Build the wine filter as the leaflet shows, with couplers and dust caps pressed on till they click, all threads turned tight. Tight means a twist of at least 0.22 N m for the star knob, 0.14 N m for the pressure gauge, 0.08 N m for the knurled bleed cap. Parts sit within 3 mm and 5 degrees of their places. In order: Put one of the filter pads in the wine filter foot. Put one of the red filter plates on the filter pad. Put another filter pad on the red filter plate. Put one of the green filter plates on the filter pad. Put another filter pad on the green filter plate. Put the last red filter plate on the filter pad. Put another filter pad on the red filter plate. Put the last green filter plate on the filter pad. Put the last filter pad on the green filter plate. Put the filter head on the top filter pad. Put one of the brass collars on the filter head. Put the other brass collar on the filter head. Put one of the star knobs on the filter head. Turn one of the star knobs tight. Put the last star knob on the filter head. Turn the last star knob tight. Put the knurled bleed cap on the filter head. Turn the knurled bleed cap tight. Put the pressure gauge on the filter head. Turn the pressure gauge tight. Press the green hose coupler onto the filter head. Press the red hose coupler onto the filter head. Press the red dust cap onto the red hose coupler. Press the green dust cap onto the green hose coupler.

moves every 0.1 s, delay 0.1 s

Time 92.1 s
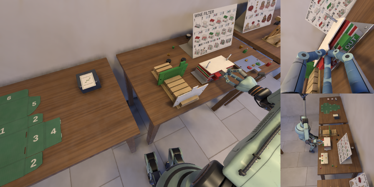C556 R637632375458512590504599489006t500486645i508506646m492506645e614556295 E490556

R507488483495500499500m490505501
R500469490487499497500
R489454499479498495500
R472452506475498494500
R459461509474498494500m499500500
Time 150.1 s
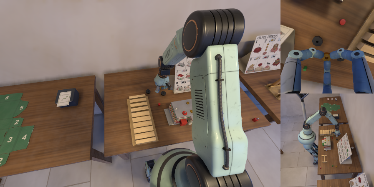C556 R537669370500600501400500500016t500482631i513508631m487507631e543540318 E490556

R516475459
R516475458
R517475458
R518477458i496496497m505497497
R518479458
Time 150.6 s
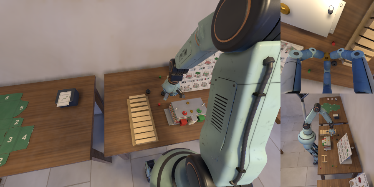C556 R546656347500600501400500500016t500482631i513508631m487507631e548522300 E490556

R518484461
R517490466
R513497474
R510502482
R506502491
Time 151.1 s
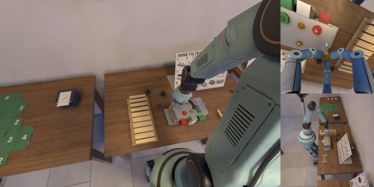C556 R554650329500600501400500500016t500482631i513508631m487508631e552513284 E490556

hold
hold
hold
R500502501i496495497m504496497
R500504500499499500500
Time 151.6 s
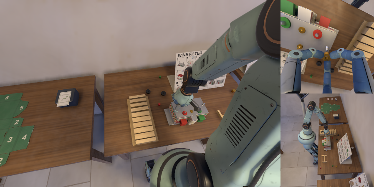C556 R555650327500600500400500500016t500482631i513508631m487508631e552513283 E490556

R499505500
R499506500
R500506500
R500505500499500500500
R500505500
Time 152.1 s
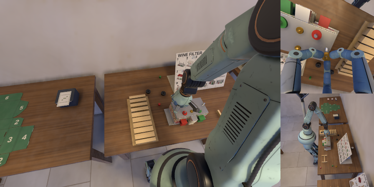C556 R555653327500600499400500499016t500482632i514507631m487507631e552514286 E490556

R500506500
R500506500
R500504500
R499502501
R499501501
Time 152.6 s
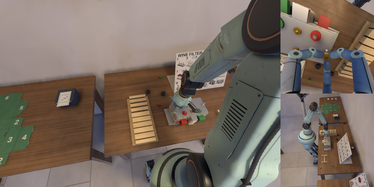C556 R555656327500600498400500499016t500482632i514507631m487507631e552515289 E490556

R500501501
R500501501t500505497i495496496m503495497
R499502501
R500502500
R500503500
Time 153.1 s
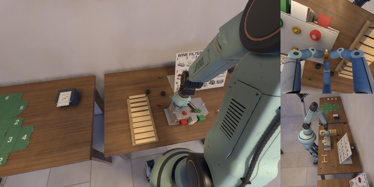C556 R555657328500600498400500499016t500482632i514507631m486506631e552516290 E490556

R500503500
R500503500
hold
hold
hold
R500504500
